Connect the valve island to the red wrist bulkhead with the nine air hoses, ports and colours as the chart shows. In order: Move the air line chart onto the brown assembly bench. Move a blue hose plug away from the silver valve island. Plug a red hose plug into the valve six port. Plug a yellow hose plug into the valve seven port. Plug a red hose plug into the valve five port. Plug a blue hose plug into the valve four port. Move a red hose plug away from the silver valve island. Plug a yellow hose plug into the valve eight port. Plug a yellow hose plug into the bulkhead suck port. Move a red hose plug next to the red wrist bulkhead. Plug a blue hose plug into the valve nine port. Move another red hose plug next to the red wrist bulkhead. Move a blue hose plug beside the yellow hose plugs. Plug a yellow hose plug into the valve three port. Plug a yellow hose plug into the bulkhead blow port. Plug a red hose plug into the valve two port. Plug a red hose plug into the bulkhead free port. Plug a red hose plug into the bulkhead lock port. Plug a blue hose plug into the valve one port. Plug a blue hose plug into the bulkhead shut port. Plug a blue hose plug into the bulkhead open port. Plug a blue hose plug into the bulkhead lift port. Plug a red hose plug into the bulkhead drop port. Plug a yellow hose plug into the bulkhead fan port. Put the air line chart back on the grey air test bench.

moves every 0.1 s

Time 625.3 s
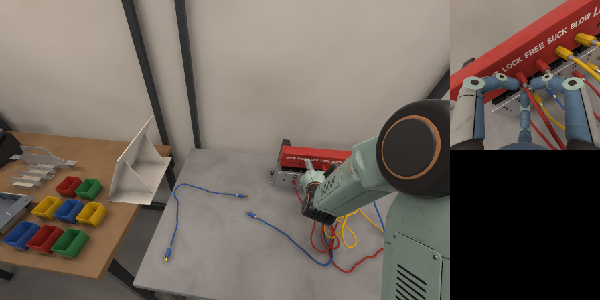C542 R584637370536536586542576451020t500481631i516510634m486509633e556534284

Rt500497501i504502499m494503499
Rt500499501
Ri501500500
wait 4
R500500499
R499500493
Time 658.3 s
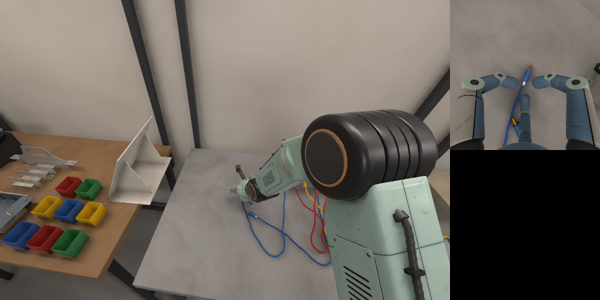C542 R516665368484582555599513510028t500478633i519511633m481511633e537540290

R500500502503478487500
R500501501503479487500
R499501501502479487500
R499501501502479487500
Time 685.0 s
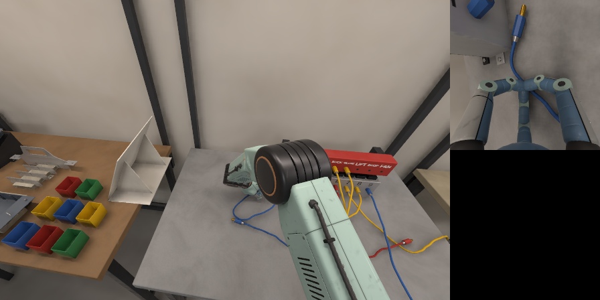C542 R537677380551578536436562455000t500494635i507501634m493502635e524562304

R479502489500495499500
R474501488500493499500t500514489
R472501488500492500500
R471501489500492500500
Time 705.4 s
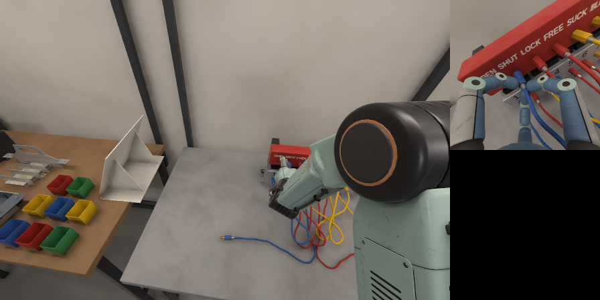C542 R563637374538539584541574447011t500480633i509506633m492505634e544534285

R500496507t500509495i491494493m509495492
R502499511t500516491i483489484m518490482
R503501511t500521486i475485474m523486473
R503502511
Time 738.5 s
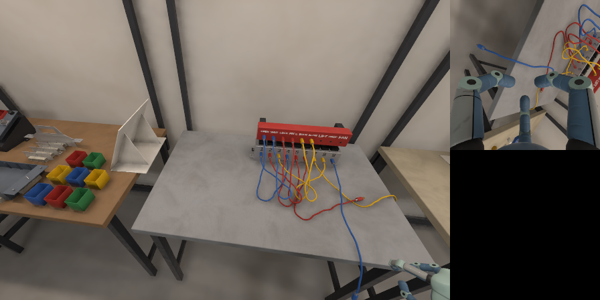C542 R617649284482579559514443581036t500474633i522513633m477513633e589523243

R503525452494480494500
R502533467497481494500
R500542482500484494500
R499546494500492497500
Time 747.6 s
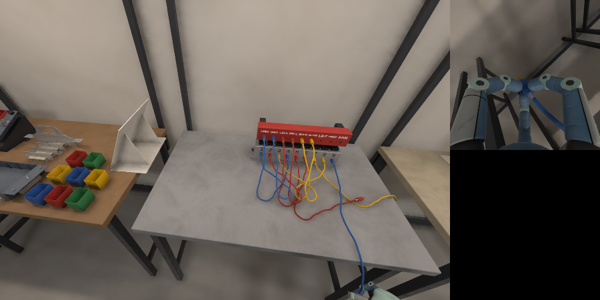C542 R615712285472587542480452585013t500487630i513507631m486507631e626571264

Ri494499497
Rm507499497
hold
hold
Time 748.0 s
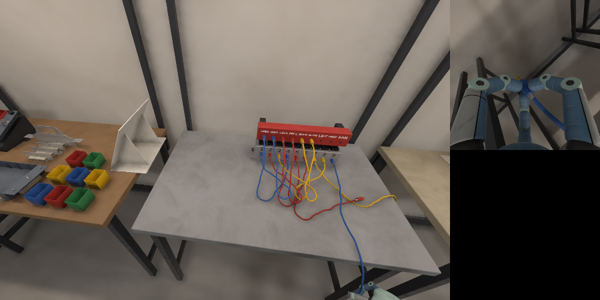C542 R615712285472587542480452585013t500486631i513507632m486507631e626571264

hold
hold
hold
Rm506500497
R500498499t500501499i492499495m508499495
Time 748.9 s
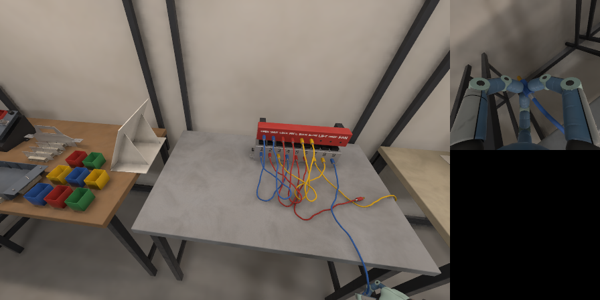C542 R617700282477591536467458585012t500488629i513507631m486507631e621560263

R512451493496486487500t500504498m515495490
R515452498496484485500t500503499
R515452505497483483500i486495490
R511453512498482482500
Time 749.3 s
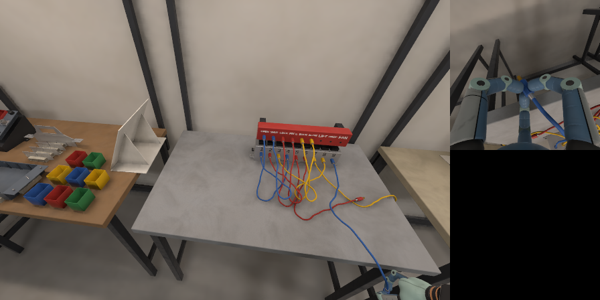C542 R623678282492596527439474575012t500488629i513507631m486507631e604538259

R508457521498481482500
R507465528499481483500m515496489
R515474534501482484500t500502500
R523480538503483486500
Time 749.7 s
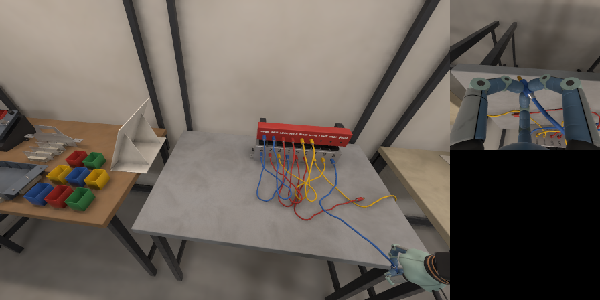C542 R628665293508596526418491557012t500488629i513507631m486507631e588528259

R527482538504484487500
R528480537504485487500
R526477537504485486500
R524475537504484486500
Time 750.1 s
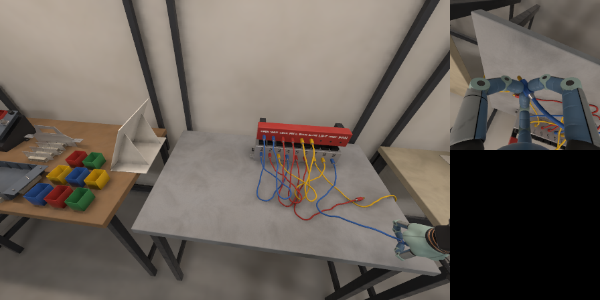C542 R642655312522591535406510533012t500488629i513507631m486507631e586528261

R523474538504483486500m516496489
R520473538504482486500
R515472539503480485500
R508473540502479484500t500501501i485495490
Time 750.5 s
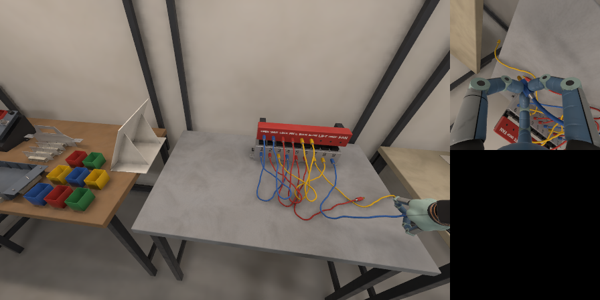C542 R650643329529584546405530505012t500488629i513507631m486507631e584528263

R498478540502477485500
R490483539502475487500m516496488
R484486539503475488500
R479488540505475489500
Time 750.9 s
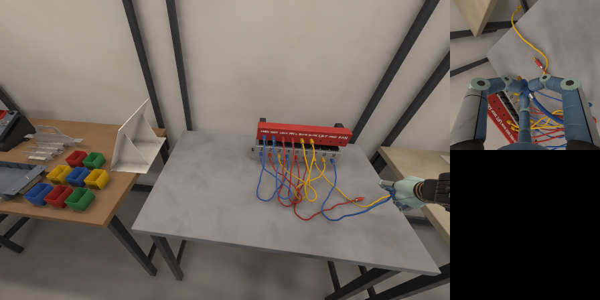C542 R645636347526577559417548473012t500488630i513507631m486507631e582529266

R477488540507476489500i485496490m516497489
R476487541509477489500t500501500
R475486540511479490500i486496490m515497489
R474486540511482493500t500500501i486497491
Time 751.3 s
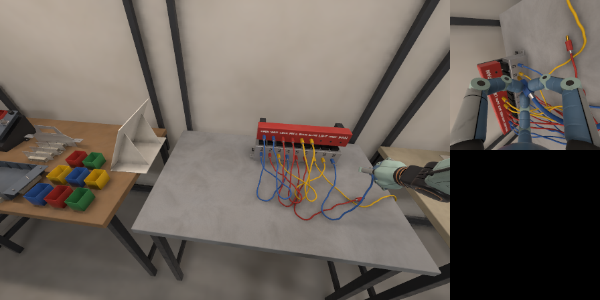C542 R634630365515565574438565455012t500488630i513507631m487507631e581531270

R473487539511485497500i486496490
R472489540511487501500
R472492541510489505500
R473495541509489507500i486497490
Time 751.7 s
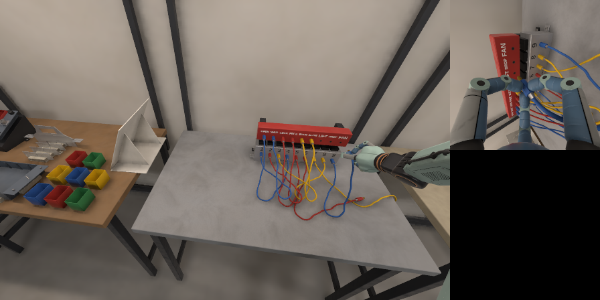C542 R623625382501555584445570455012t500487630i513507631m487507631e582535277

R474502540508490507500
R475511540506491507500
R480521534504493504500m515497490
R485526526502496502500i486497491
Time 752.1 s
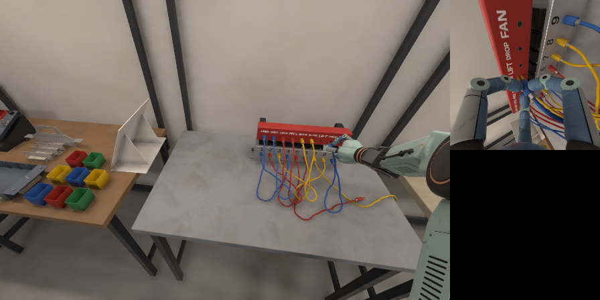C542 R611631400484546587446570453012t500487630i513507631m487507631e584546287

R490523517
R493517511501499500500
R497509504
R500504501
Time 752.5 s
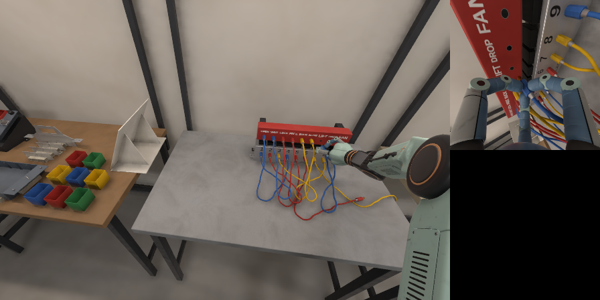C542 R609637405483546587447570453012t500487630i513507631m487507631e585553293

hold
hold
Ri486498491
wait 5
R503498503
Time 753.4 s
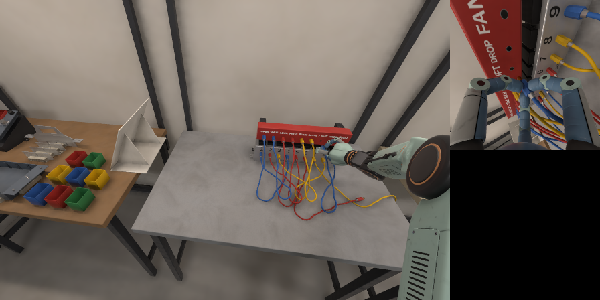C542 R609637405483546587447570453012t500487630i513507631m487507631e585553293

R505497507
R507497509
R506497508m515498489
R502499507
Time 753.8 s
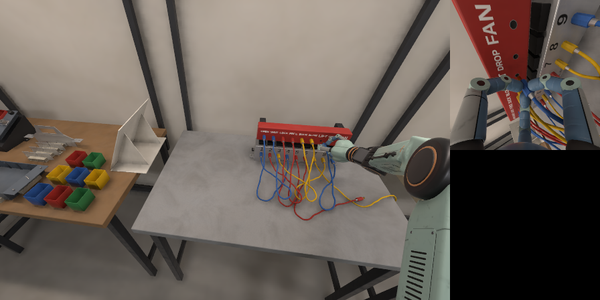C542 R612636408483546587447570453012t500487630i513507631m487507631e586556294

R498500506
R497501505t500500501
R497501503
R498501503
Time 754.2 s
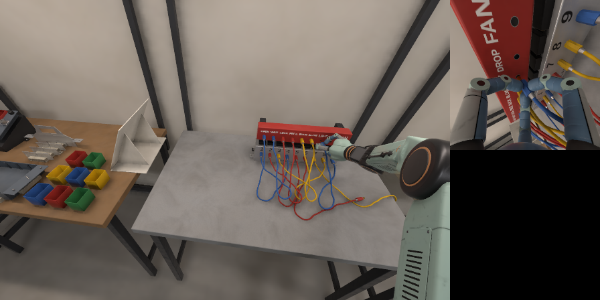C542 R611636410483546587447570453013t500487631i513507631m487508631e585557295

R498501503m514497490
R499500502t500501499
R501499502i486499491
R501499502i486499492
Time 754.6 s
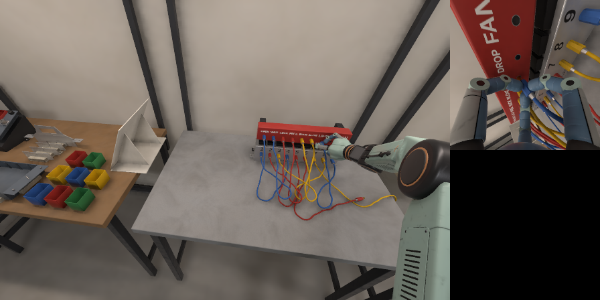C542 R611636411483546587447570453013t500487631i513507631m487508631e585557295

Ri485498491m515497490
Ri484497490m516496489
Ri485497491
Ri485498491m515497489
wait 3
Rm516496489
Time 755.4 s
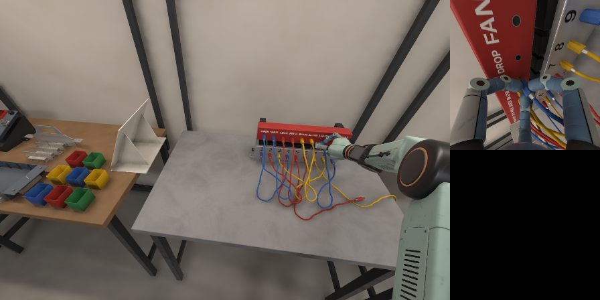C542 R611636411483546587447570453013t500487630i513507631m487508631e585558295

Rt500503498i482495487m519494485
R500500501t500507495i478493482m522492480
R500500502500501500500i477493482m523492480
R500499501504503499500t500507496i477492481
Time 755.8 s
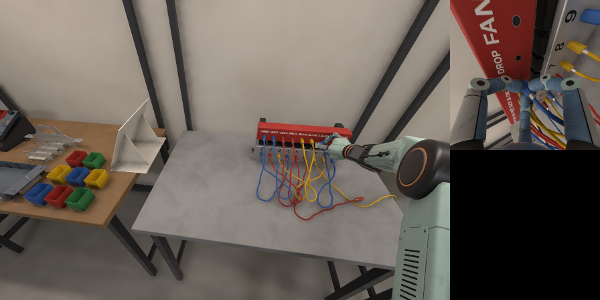C542 R611636412484545588446571454012t500488629i513508631m487508631e585558296

R501498501507505499500m523491479
R502498503506504499500i476492480
R502499504t500505498i477493482m522492481
R502499505i478493482
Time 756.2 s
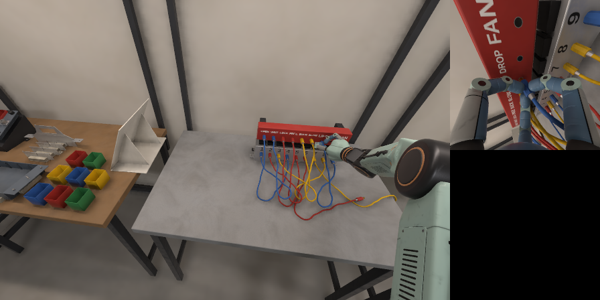C542 R611636412488539591446574461011t500490628i513508631m487508631e584558296

R502499506t500504499i478493483
Rt500503499m522492482
R501499503m521492482
Rt500502500
Ri479493483
hold
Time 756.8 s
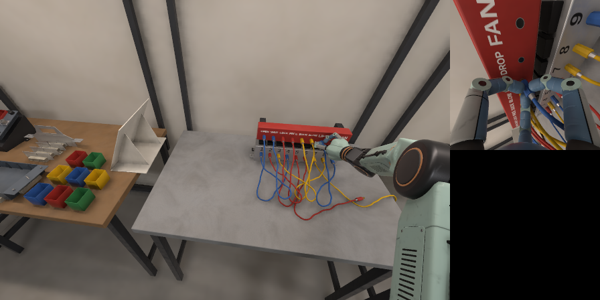C542 R611636413488539591446574461011t500490629i513508631m487509631e584558297

Rt500501500
Ri484493488m516493487
Ri494498497m506498497
R500499502t500499500i501500500m499500500
Rt500496500i502502500m498502500
R500500502t500494500i504503500m496503500
Rt500491502i506503500m493504501
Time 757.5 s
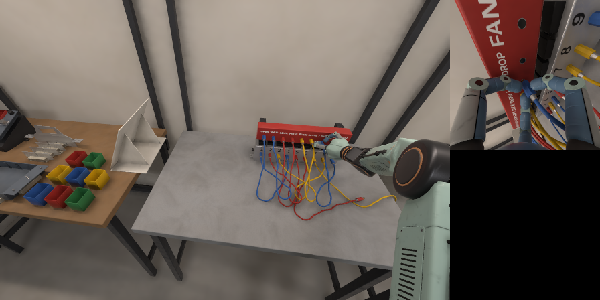C542 R611635414489539591446574461019t500486629i516510631m484511631e584558296

R500500501t500492503i506503501
Rt500493503i503501501m497500501
Rt500494503
Rt500494503
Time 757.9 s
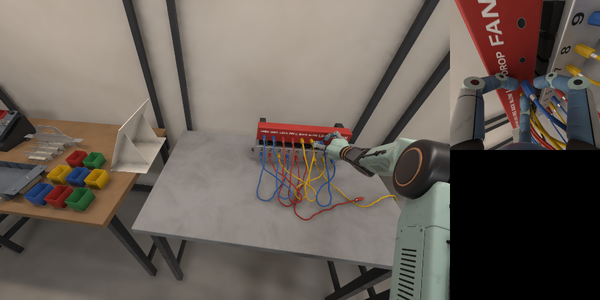C542 R611635414489539591446575462029t500480631i520512632m479512632e584558297

Rt500494503
R501500502t500494503
Rt500494503
R500500500t500502502i496498500m504498500
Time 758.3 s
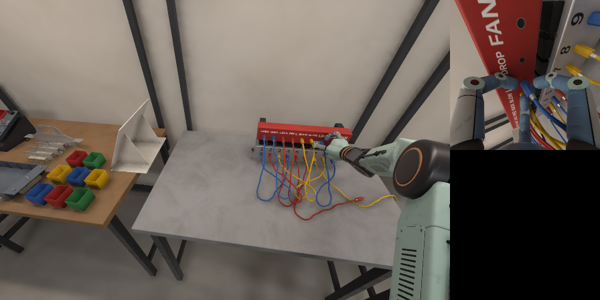C542 R611635414489539592445575462029t500479631i520512632m480511632e584558297

R498502491t500503501
R495504483t500505500i496497500m504498500
R496503486t500504499i496497500m504498500
Rt500504500i496497500m504498500
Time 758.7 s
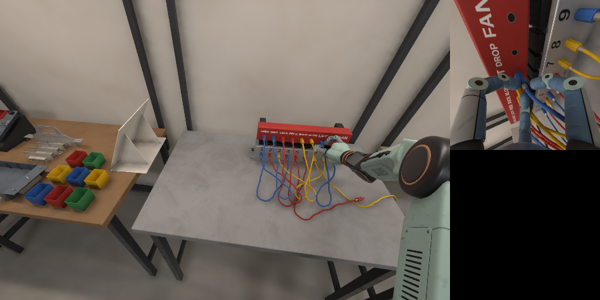C542 R610637408489539591445575462018t500484632i515509633m485509632e584555295

Rt500503500i496498500m504498500
Rt500503500i496498500m504498500
R500499502t500498500i496498500m504498500
R499497504i496498500m504498500
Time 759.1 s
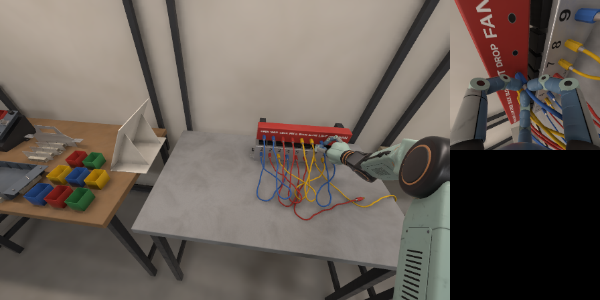C542 R610636409489539591445574461011t500486632i511507633m489507632e584555295

R499498508i499500500m504498500
R500499510t500501500i499499500m501500500
R500501513t500505498i495496497m504497497
R500503514
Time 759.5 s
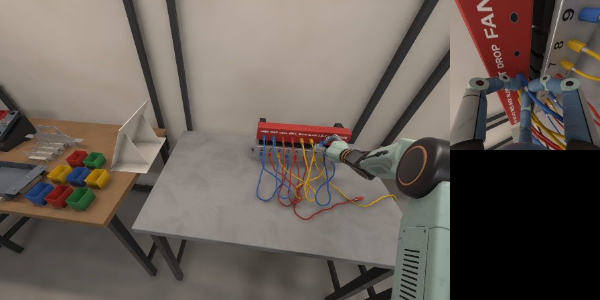C542 R610636411489539591445574461012t500485632i512508631m490508631e584556296

R499501512
R498499512t500501499
R499497511
R501496510
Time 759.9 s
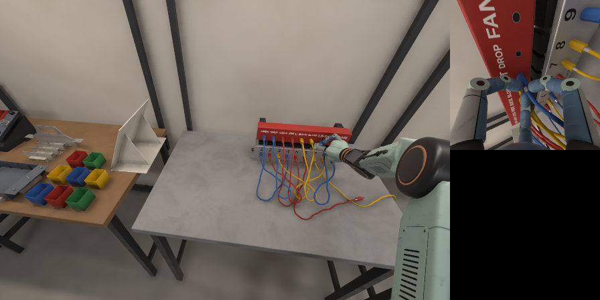C542 R610635411489540591445574461011t500487631i512508630m489508631e584556296

R503497510
R503499509
R502500507
R502502507
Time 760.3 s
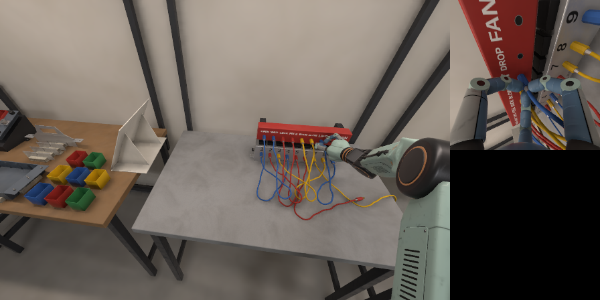C542 R611635412489539591445574461011t500487631i511508631m489508631e584557296

R500504507
R499504508
R499502508
R499500507
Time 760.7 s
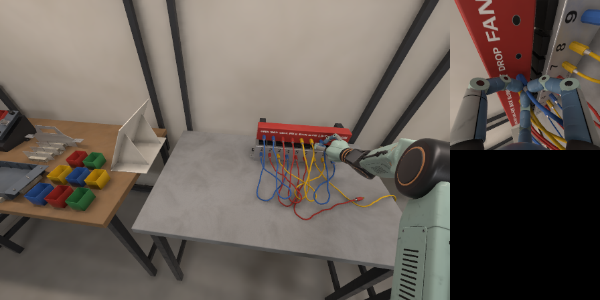C542 R610636412489539591446574461010t500487630i511507631m489507631e584557297

R498499504
R498500500
R498500498
R498500497
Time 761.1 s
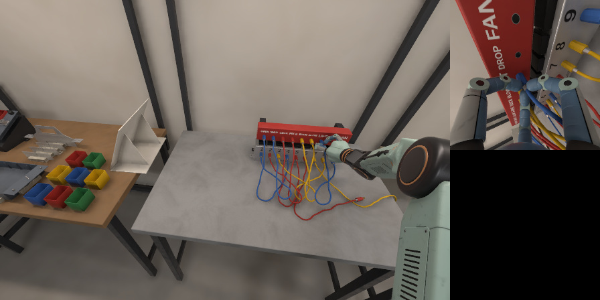C542 R610636410489539591445574461009t500486631i511505632m490505632e584556295

R498500497
Rt500503499i494498497m504498498
Ri493498496m505498497
Rt500504498i492497495m506497496
Rt500505498m507497496
Rt500506497i491496494m507496495
hold
Rt500502498i495499496m503499497
Rt500496500i503504498m495504499
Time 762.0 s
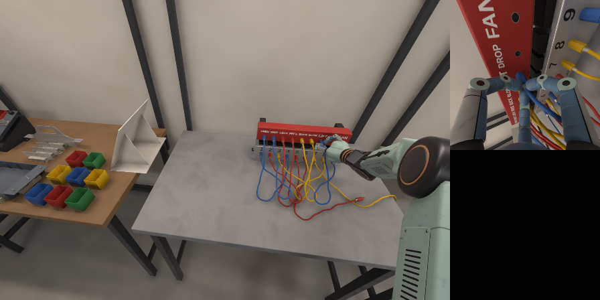C542 R610636410489539591445574461007t500486632i511504633m491504632e584556295

Rt500491502i509507500m490507501
Rt500491502i509507500m489507501
Rt500494500
Rt500498499
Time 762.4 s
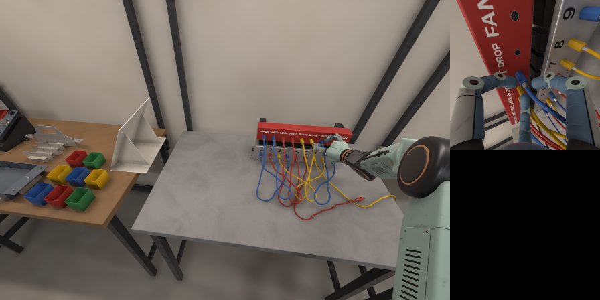C542 R609636410489539591446574461028t500477633i519511632m481511632e584555295

Rm499501500
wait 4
R500500499
R499500494
R498500486
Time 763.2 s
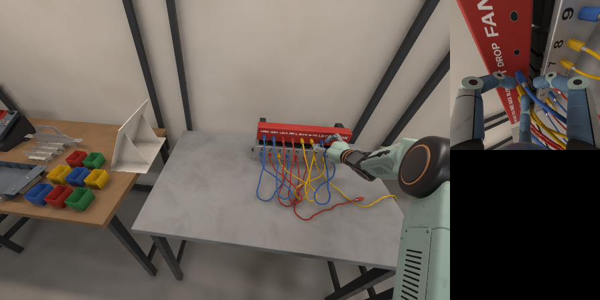C542 R609636409489539591446574461031t500477632i520512632m480512632e584555294

R498499477
R500497471
R503491467
R506486467
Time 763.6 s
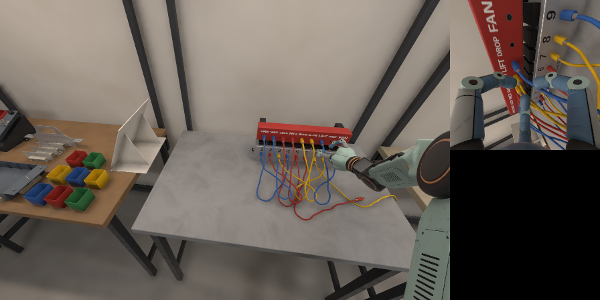C542 R609635398489539591445574462031t500477632i520512632m480512632e583547288

R509482472
R511481479
R508488489
hold
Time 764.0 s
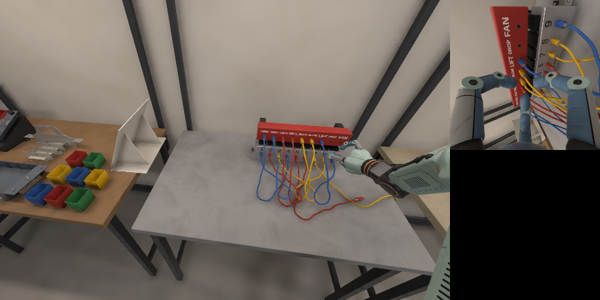C542 R613627387489539591445575462031t500477632i520512632m480512632e584540282

hold
hold
hold
R508500492496504500500t500501500
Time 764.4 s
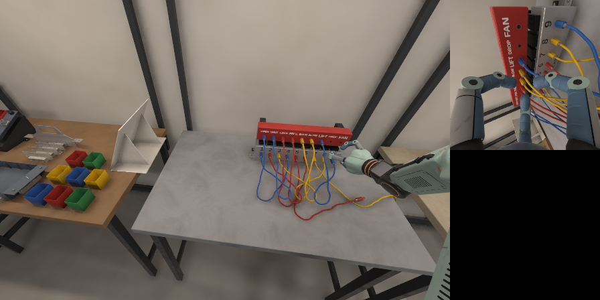C542 R613627387489539591446574461031t500477632i520512632m480512632e584540281

R517500484492509500500t500503499i497498498m503498498
R523501478488514500500t500500501i500500501m500499500
R526504475484518500500t500502500i497499499m503498499
R524510475483520499500t500499501i500500501m500500501
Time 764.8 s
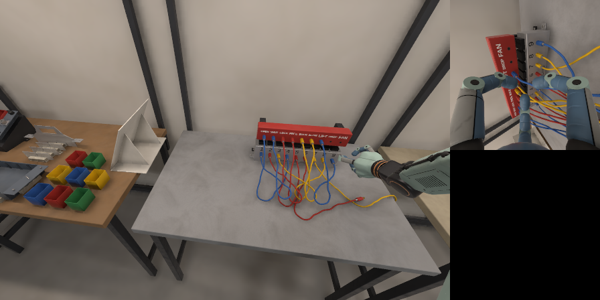C542 R623629378506554584437567461028t500478632i519511632m481511632e581534276

R519516477482520499500
R515522480482520499500
R512526482482521497500
R509531483482522495500
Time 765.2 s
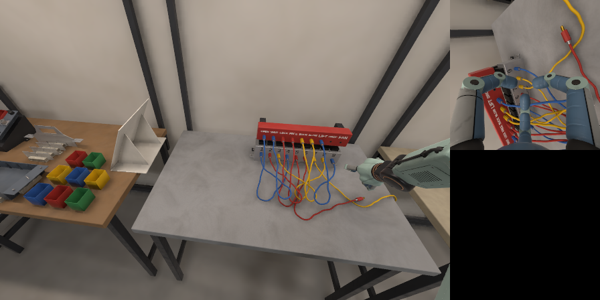C542 R630636369526571565428559464028t500478633i519511632m481511632e577533276

R508534484482522494500
R508540484483523492500
R510542487484522490500
R510538494488517491500
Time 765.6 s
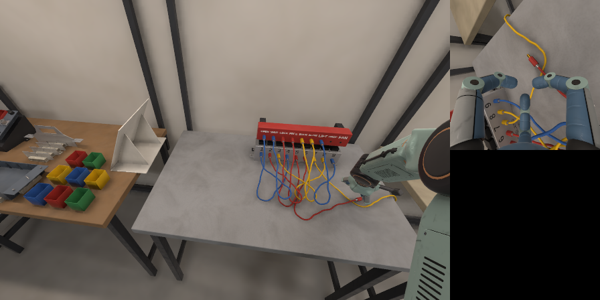C542 R635654360552580529423559475028t500478633i519511632m481511632e575542287

R509532499492512493500
R505518501496506495500
hold
hold
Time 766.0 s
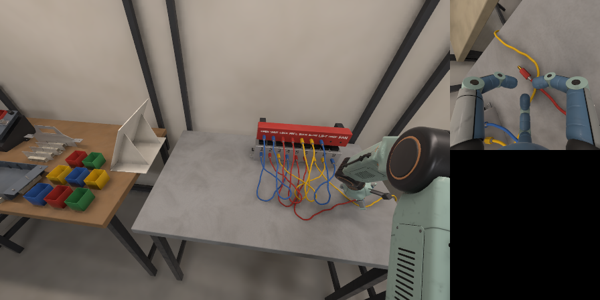C542 R638663359561578517425563479028t500478633i519511632m481511632e576550295

R500500500
hold
hold
R509506505500501500500
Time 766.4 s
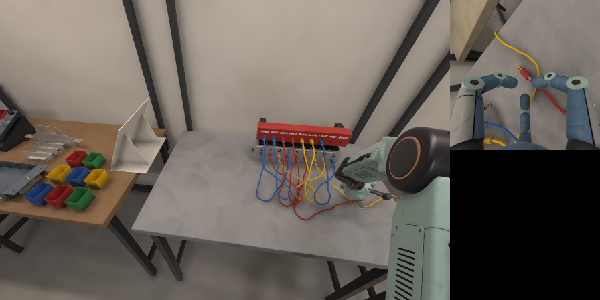C542 R638663359561578517425563479028t500478633i519511632m481511632e576551295

R517511509500502500500
R520514511500503500500
R519513510500503500500
R511514506
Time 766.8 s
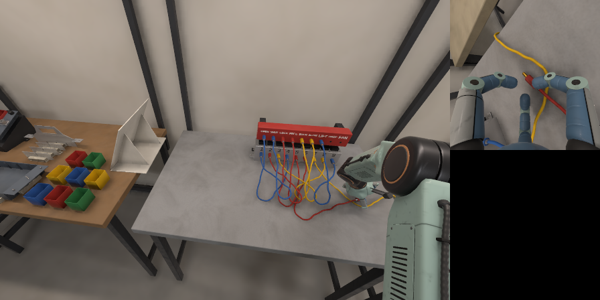C542 R646668363561578514424563482028t500478633i519511632m481511632e580559298

R503515502
R500512500
R500509501
R498505507
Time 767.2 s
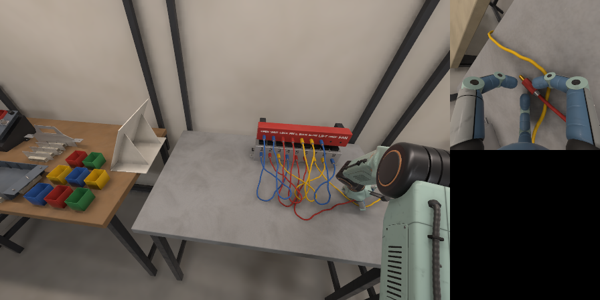C542 R647673364561578514424563482028t500478633i519511632m481511632e581563301

R497502512500498500500
R496500514500491500500
R496500513501485500500
R499502505501489500500
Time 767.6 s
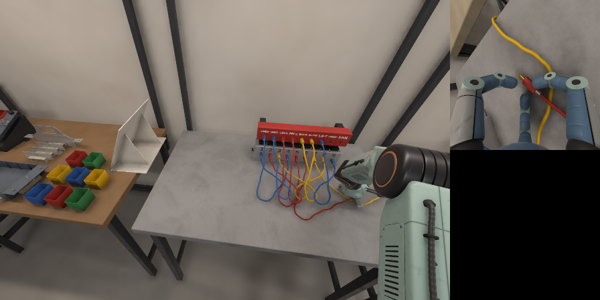C542 R646674369560578519426563475028t500478633i519511633m481511632e581564301

R500506498500495500500
R501506498i500501500
R502506499
R502506499i502503502
